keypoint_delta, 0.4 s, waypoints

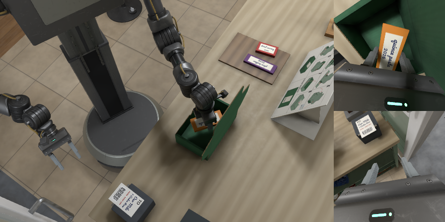R -465 1129 410, 43 70 -58, -81 0 -59, 64. L 69 1172 584, 9 100 3, 30 0 -95, 57. Base. Camera 1265, -7 88 48, 100 8 0

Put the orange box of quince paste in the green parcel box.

R499500500499501500499501500 L502560498498500504502500496 B500500500
